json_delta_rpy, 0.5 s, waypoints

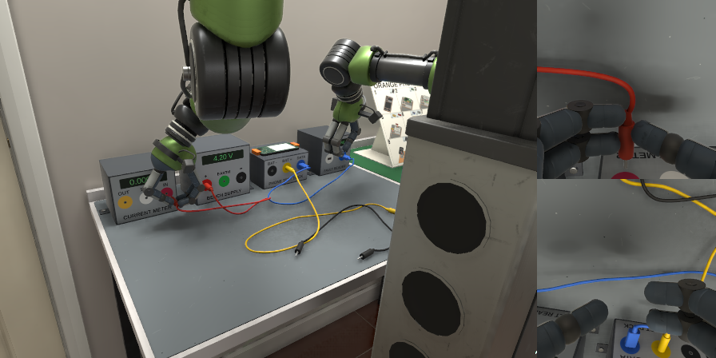R 364 -208 113, 9 3 -100, -30 95 0, 26, tips 0 -22 130, 12 21 131, -12 21 130. L 423 206 44, 0 6 -100, 4 100 6, 5, tips 0 12 128, 12 -9 130, -12 -11 130. Base. Camera -267 402 392, 78 -49 -38, -53 -85 1

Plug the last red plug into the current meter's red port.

{"right": {"position": {"x": -0.8, "y": 0.3, "z": 0.3}, "rotation": {"roll": -0.1, "pitch": 0.2, "yaw": -0.4}, "thumb": {"thumb_x": 0.0, "thumb_y": 0.1, "thumb_z": 0.0}, "index": {"index_x": 0.0, "index_y": 0.1, "index_z": -0.1}, "middle": {"middle_x": 0.0, "middle_y": 0.1, "middle_z": -0.1}}, "left": {"position": {"x": 6.8, "y": 0.7, "z": -0.5}, "rotation": {"roll": 0.0, "pitch": -0.1, "yaw": 0.2}, "grip": 0.00, "thumb": {"thumb_x": 0.0, "thumb_y": -10.0, "thumb_z": -6.0}, "index": {"index_x": 0.0, "index_y": 7.5, "index_z": -4.0}, "middle": {"middle_x": 0.0, "middle_y": 8.5, "middle_z": -4.0}}, "base": {"forward": 0.2, "left": 0.1, "turn_left": 0.0}}
